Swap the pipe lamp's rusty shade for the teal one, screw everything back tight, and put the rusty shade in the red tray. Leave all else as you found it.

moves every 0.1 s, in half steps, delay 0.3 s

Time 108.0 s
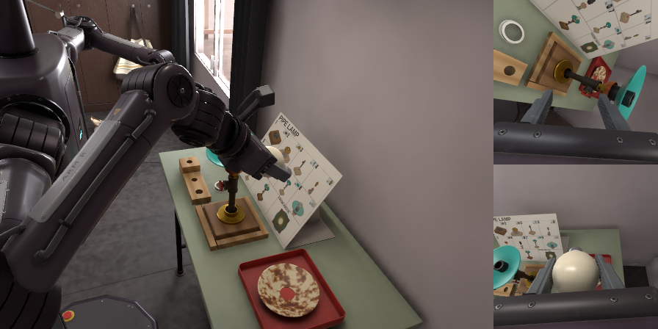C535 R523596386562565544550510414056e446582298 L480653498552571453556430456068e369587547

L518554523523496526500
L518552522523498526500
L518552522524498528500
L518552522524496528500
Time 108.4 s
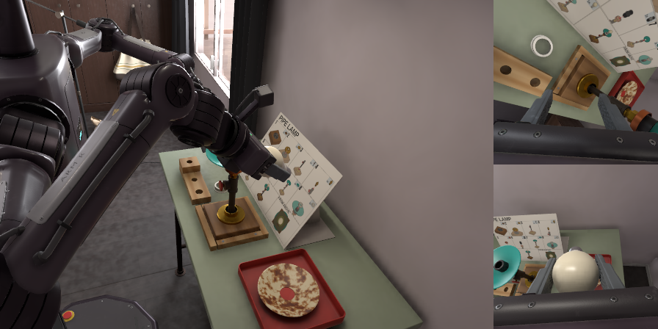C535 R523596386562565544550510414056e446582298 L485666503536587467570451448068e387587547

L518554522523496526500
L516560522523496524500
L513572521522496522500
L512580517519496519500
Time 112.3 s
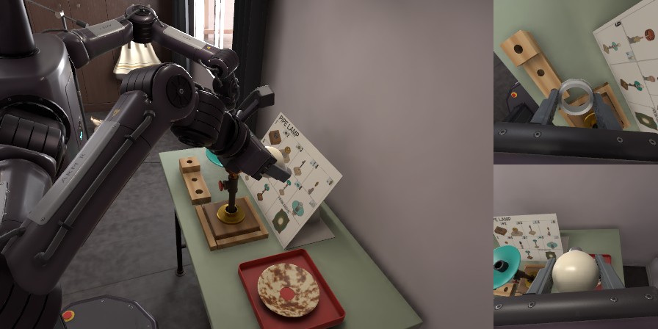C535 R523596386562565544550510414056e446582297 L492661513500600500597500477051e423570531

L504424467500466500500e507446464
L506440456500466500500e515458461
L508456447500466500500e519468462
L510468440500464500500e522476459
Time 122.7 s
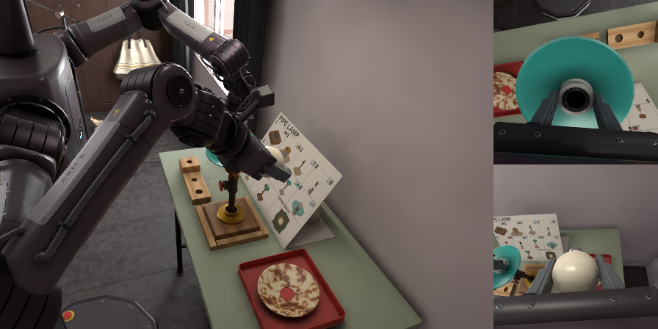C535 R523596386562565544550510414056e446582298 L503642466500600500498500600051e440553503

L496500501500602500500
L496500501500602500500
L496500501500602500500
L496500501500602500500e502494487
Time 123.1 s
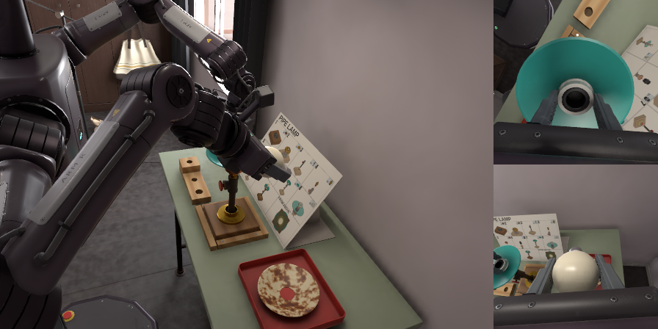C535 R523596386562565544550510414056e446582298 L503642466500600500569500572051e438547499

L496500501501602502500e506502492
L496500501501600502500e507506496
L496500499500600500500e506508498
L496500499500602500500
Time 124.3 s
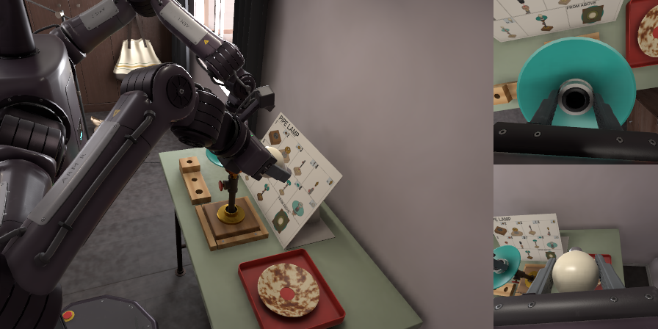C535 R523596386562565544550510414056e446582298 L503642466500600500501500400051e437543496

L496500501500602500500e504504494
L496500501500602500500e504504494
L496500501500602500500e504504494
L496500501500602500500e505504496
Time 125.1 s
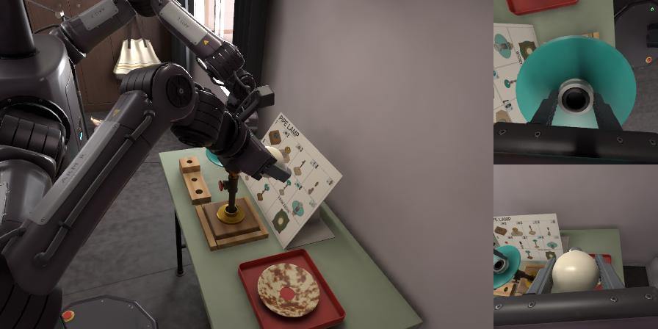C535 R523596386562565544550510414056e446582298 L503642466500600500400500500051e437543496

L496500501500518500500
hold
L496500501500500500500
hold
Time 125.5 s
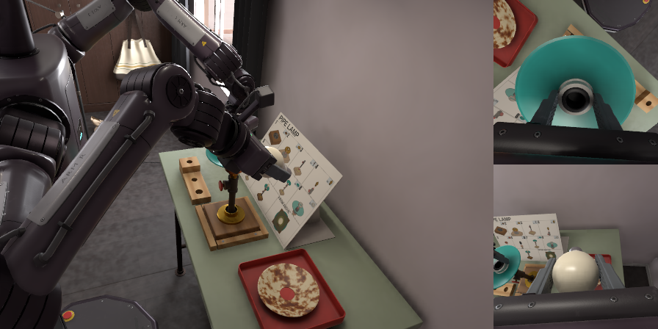C535 R523596386562565544550510414056e446582298 L503642466500600500420500560051e436540492

hold
hold
L499498503500456500500
L499498503500412500500
L496500501499400498500
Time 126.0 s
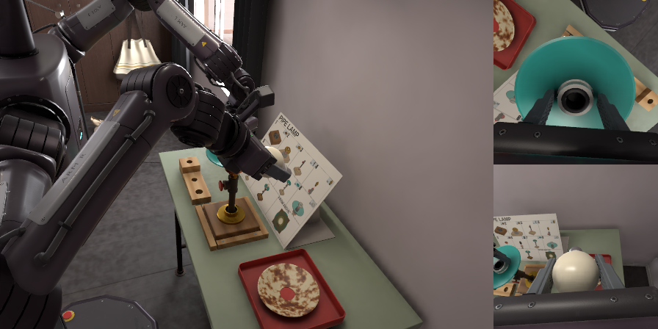C535 R523596386562565544550510414056e446582298 L503643466500600500421500561064e436540492

L496498501499398498500
L496498501500398500500
L496498501500398500500
L496500501500398500500
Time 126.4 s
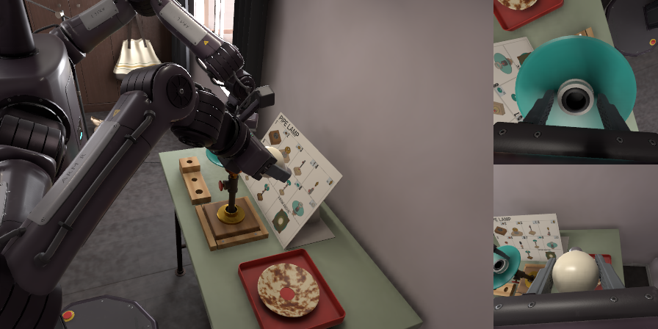C535 R523596386562565544550510414056e446582298 L503643466500600500400500503064e437543496

L496500501500400500500
L498498501500400500500
L499498503500398500500
L496500501500398500500e508512497
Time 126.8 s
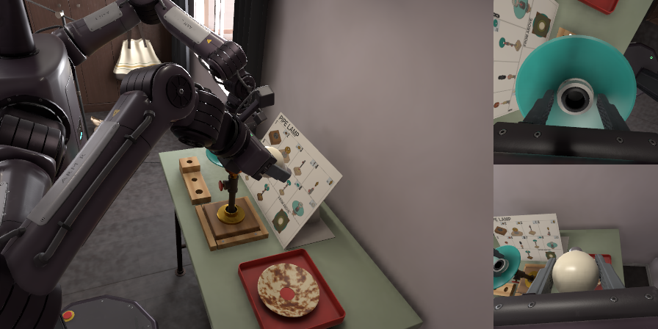C535 R523596386562565544550510414056e446582298 L503643466500600500428500431064e439549500

L496500501502398499500e503498491
L496498499502398499500e504500492
L496498501500398500500e503500495
L497498503499398498500
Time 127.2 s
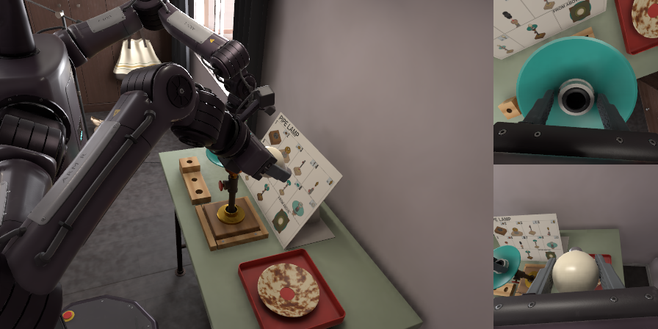C535 R523596386562565544550510414056e446582298 L503643466500600500498500400064e440553503

L496498501500398500500e503504497
L496500501500398500500e504500492
L498498501500398500500e502500493
L496500501500398500500e503502495
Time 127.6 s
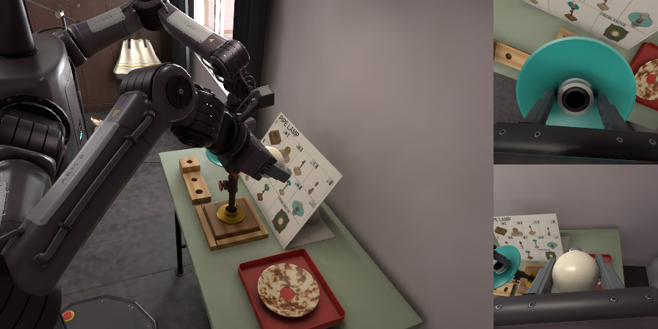C535 R523596386562565544550511414056e446582298 L503643466500600500570500428064e440554503

L496498501500398500500e503500495
L496498501500398500500e503500495
L496500501500398500500e503504497
L496500501500398500500e503502495
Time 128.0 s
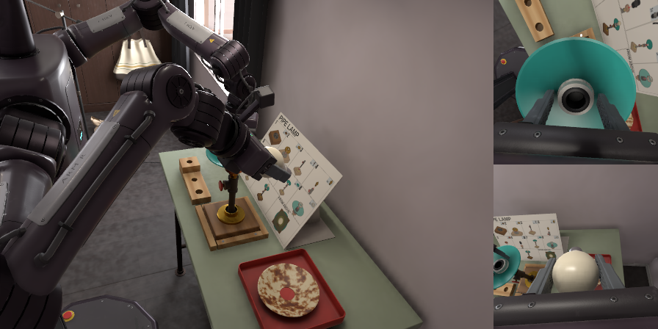C535 R523596386562565544550511414056e446582298 L503643466500600500600500499064e440553502

L496498501500400500500e504500492
L498498501502400499500e504504494
L498498501502398499481e504508499
L496500501499398498500e501500497
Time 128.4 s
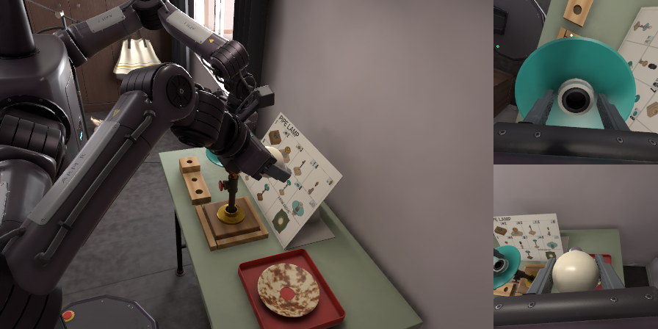C535 R523596386562565544550510414056e446582298 L503643466500600500571500570064e440553502

L497498503499404498500
L496498501500442500500
L496500501500480500500
hold
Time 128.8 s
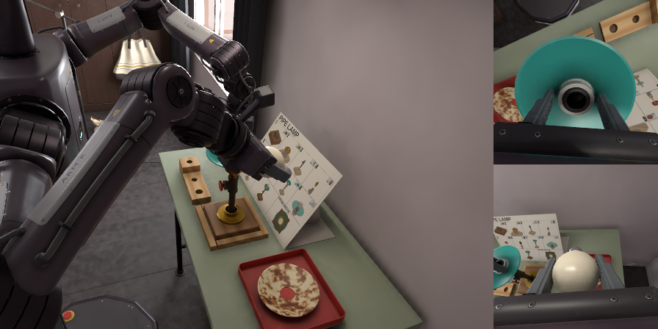C535 R523596386562565544550510414056e446582298 L503643466500600501501499600061e440553502

hold
L496500501498502501493
L496500501498502501504e502496493
L496500501500500500500
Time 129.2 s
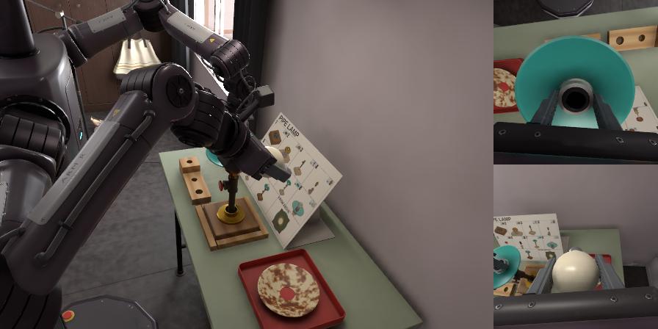C535 R523596386562565544550510414056e446582298 L503642466500600501484499599051e440554503

hold
hold
L496500501500544500500
L496500501500588500500
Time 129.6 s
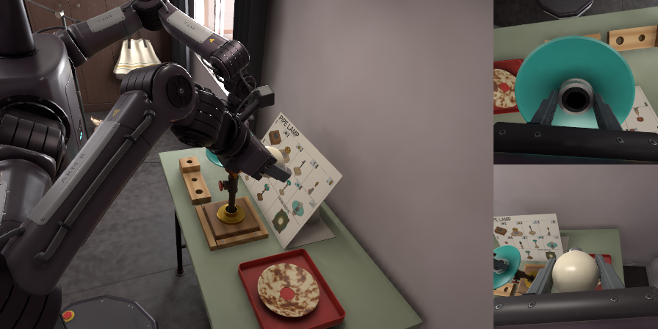C535 R523596386562565544550510414056e446582298 L503642466500600500484500599051e440554503

L496500501500602500500e496478482
L496500501500602500500
L496500501500602500500
L496500501500602500500e496476476
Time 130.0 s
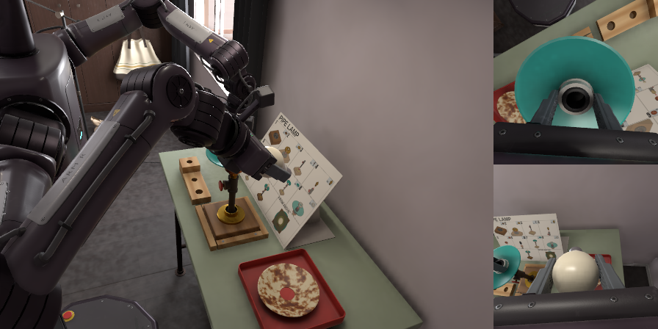C535 R523596386562565544550510414056e446582298 L503643466500600500527500596051e440552502

L496500501500602500500
L496500501500600500500e501490483
L496500501500602500500e504502492
L496500501500602500500
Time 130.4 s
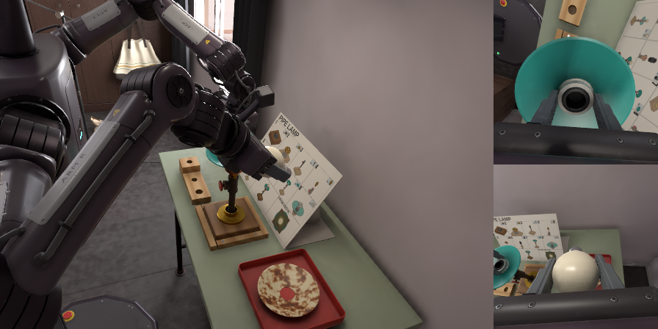C535 R523596386562565544550510414056e446582298 L503643466500600500587500548051e438546498

L496500501501602502500e504502492
L496500501501602502500e508508497
L496500501501602502500e505506496
L496500501500602500500e504504494
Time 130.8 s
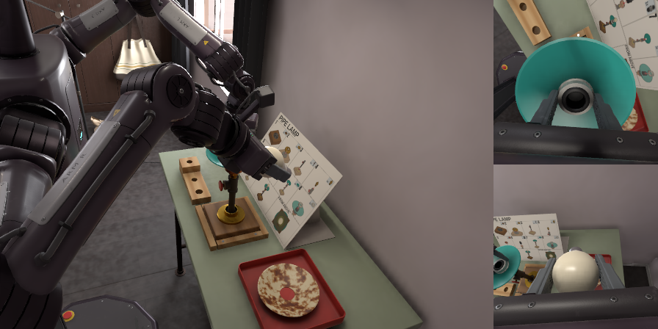C535 R523596386562565544550510414056e446582298 L503643466501600500596500472051e437543496

L496500501500602500500e505504496
L496500501501602502500e507506496
L496500501501602502500
L496500501500602500500e504502492
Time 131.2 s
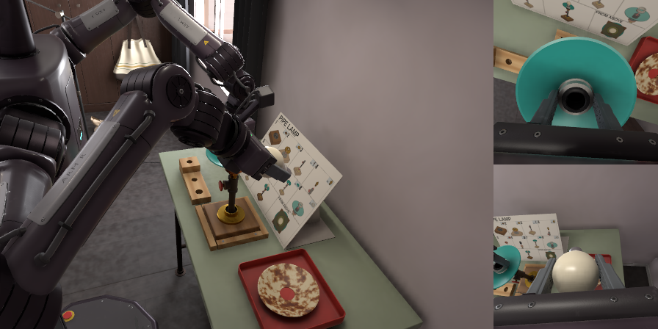C535 R523596386562565544550510414056e446582298 L503643466501600500548500412051e437544497

L496500501500602500500e506508498
L496500501500602500500e504504494
L496500501500602500500e504502494
L496500501500602500500e505506496
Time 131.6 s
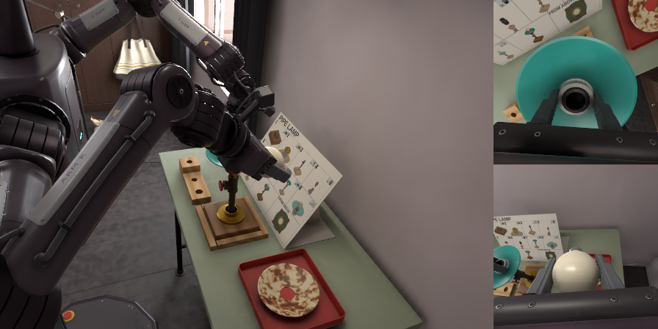C535 R523596386562565544550511414056e446582298 L503643466500600500471500404051e437544496

L496500501500602500500e504506499
L496500501500602500500e504502492
L496500501500602500500e504502492
L496500501500602500500
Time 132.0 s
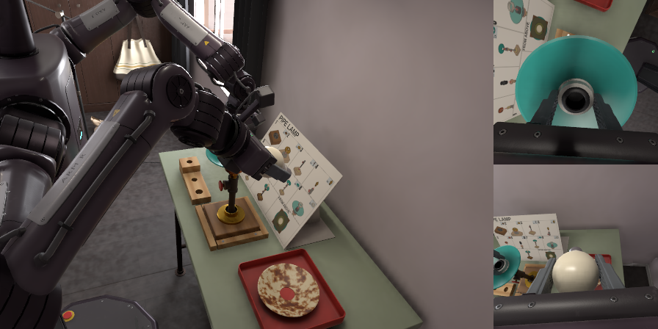C535 R523596386562565544550510414056e446582298 L503643466500600500412500453051e437544496

L496500501500602500500
L496500501500594500513
L496500501500558500500
hold
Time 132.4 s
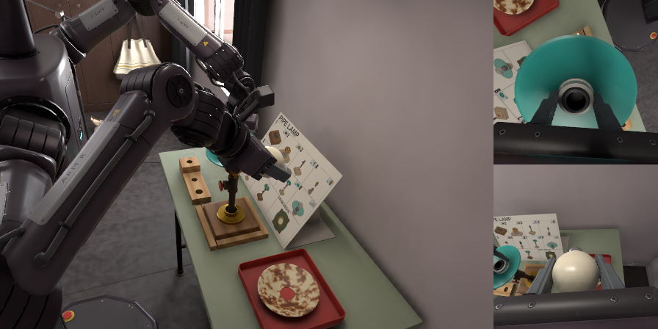C535 R523596386562565544550510414056e446582298 L503643466500600500404500529051e437543495

hold
hold
hold
L498498501500456500500
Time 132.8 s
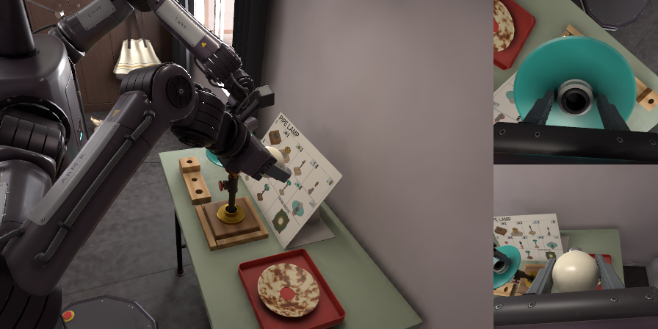C535 R523596386562565544550510414056e446582298 L503643466500600500421500561064e436540492

L498498501500412500500
L496500501500400500500
L497500503500398500500
L496498501500398500500
L498498501499398498500
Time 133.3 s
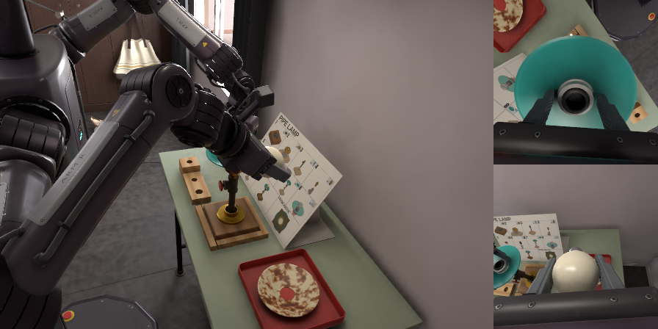C535 R523596386562565544550510414056e446582298 L503643465500600500405500532064e437542494

L496498501499398498500
L496498501500398500500
L496500501500400500500
L496500501500400500500
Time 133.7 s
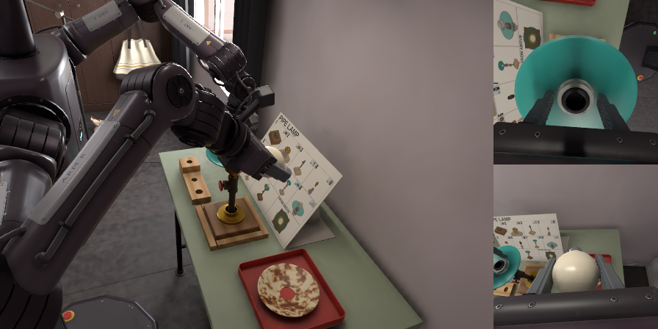C535 R523596386562565544550510414056e446582298 L503643466500600500411500455064e439548499

L496498501500398500500e508510497
L496498501500398500500e506500492
L498498501502398499500e504500492
L496500501500398500500e504502492
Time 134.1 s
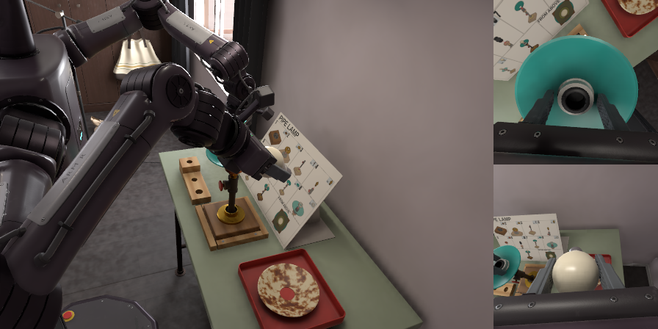C535 R523596386562565544550510414056e446582298 L503643466500600500479500402064e440554503

L496500501500398500500e503502495
L497498503500398500500e503500495
L496498501500398500500e504502494
L496500501500398500500e504502494
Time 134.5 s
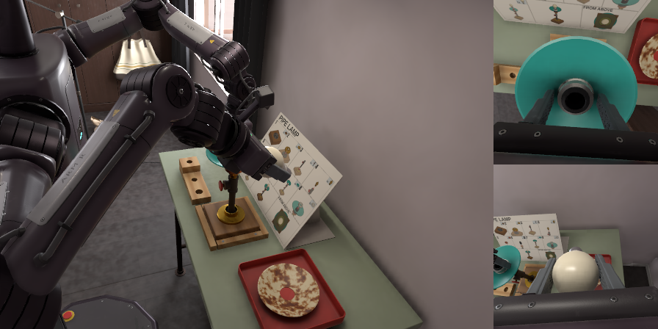C535 R523596386562565544550511414056e446582298 L503643466500600500546500411064e440554503

L496500501500398500500
L496498501500398500500e503506497
L498498501500398500500e501496491
L498498501502398499500e504500492
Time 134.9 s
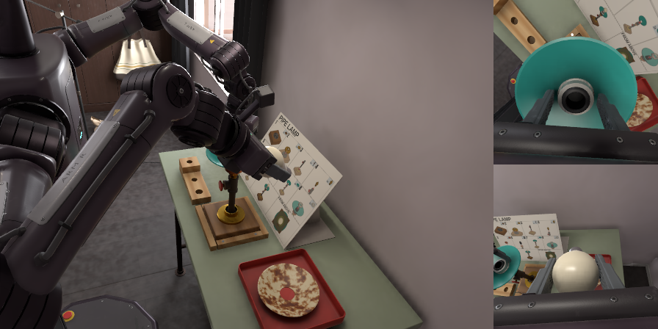C535 R523596386562565544550510414056e446582298 L503643466500600500595500470064e440553503

L496498501502398499500e503500495
L496500501499398498500e503502497
L496498501499400498500e503502497
L496498501500398500481e503504495
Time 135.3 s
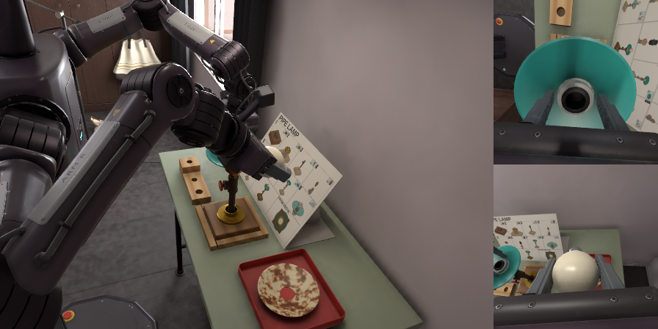C535 R523596386562565544550510414056e446582298 L503643466500600501583500555064e440554502

L496498501500398500500e505508496
L498500501500406500500e503504497
L498500501500442500500
L496498501500480500500
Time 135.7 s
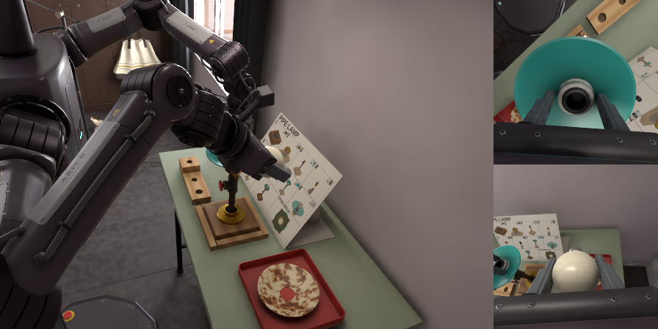C535 R523596386562565544550510414056e446582298 L503643466500600501529499596064e440554503

hold
L496498501499500498494
hold
hold
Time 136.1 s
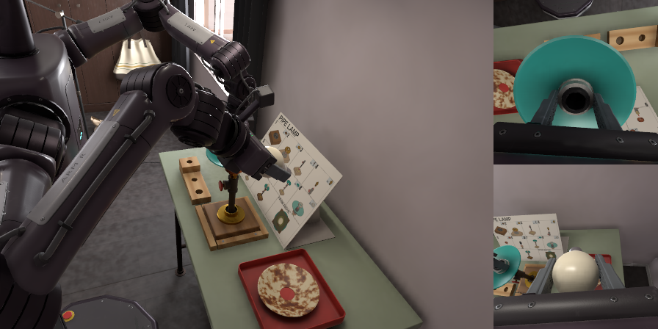C535 R523596386562565544550510414056e446582298 L503643466500600501484499599051e441554503

L496500501500544500500e500488487
L496500501500588500500
L496500501500602500500
L496500501500602500500e498478480
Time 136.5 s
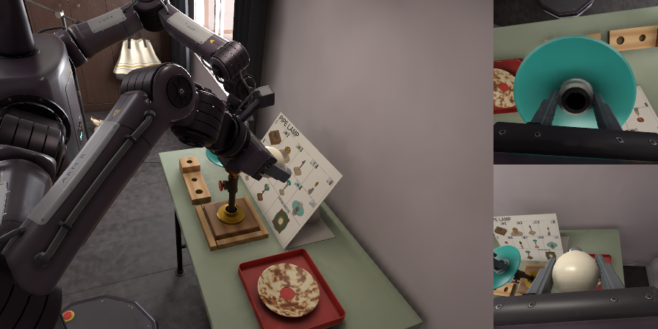C535 R523596386562565544550510414056e446582298 L503643466500600500484500599051e440554503

L496500501500602500500
L496500501500602500500
L496500501501602502500
L496500501501602502500
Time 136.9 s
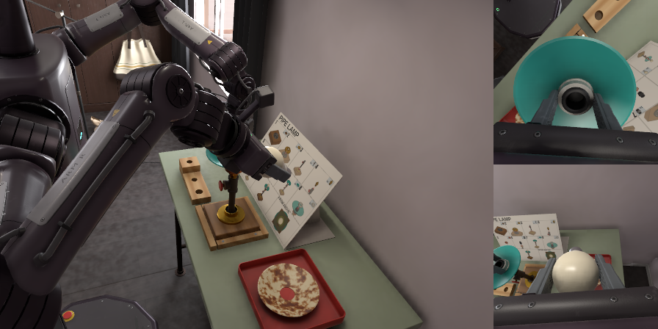C535 R523596386562565544550510414056e446582298 L503643466500600500554499584051e439549500

L496500501500602500500e501496489
L496500501500602500500e503504497
L496500501499602503500e505504496
L496500501501602502500e505506496
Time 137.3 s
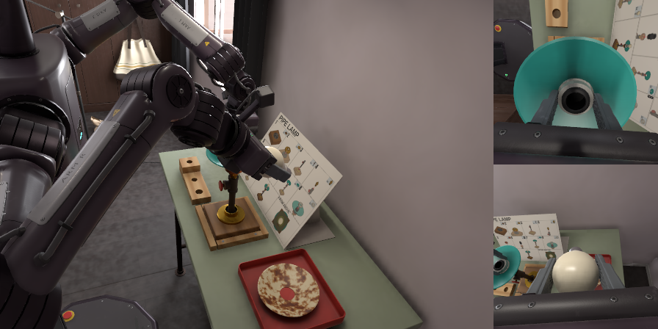C535 R523596386562565544550510414056e446582298 L503643466500600501598500521051e438544496

L496500501500602500500e504506499
L496500501500600500500
L496500501501602502500e504500492
L496500501501602502500e506508498
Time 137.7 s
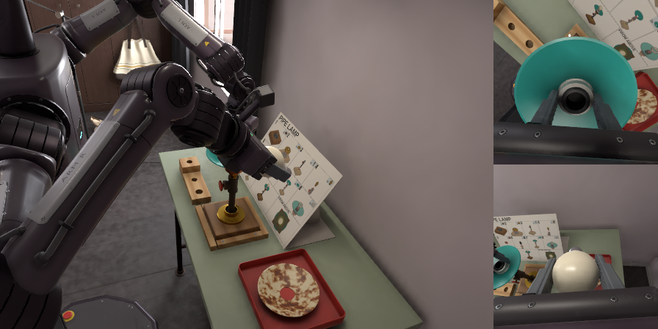C535 R523596386562565544550510414056e446582298 L503644466500600500584500445051e438545497

L496500501500602500500e505506496
L496500501500602500500e506504492
L496500501500602500500e505506496
L496500501500602500500e505506496
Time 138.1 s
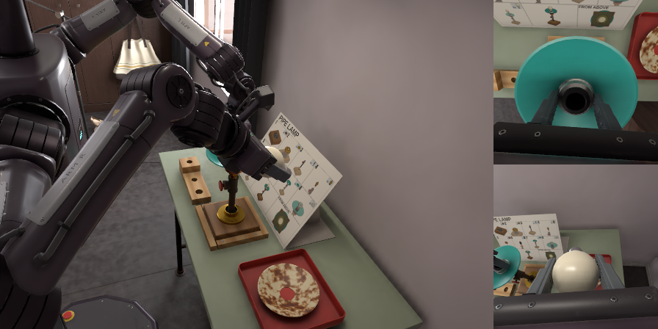C535 R523596386562565544550510414056e446582298 L503644466500600500521500402051e438544497

L496500501500602500500e503500491
L496500501500602500500e504502492
L496500501500602500500e507506496
L496500501500602500500e506504494
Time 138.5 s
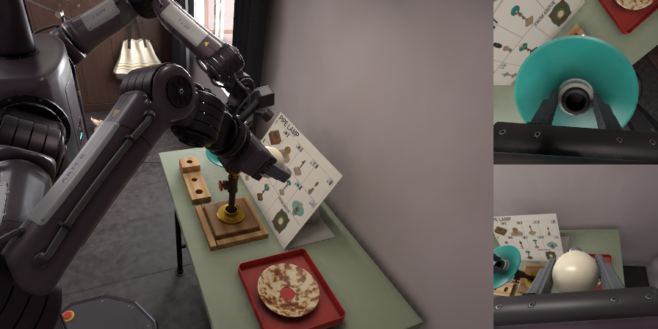C535 R523596386562565544550510414056e446582298 L503644466500600500445500416051e438545497

L496500501500602500500e504502494
L496500501500602500500e505506496
L496500501500602500500
L496500501500596500514
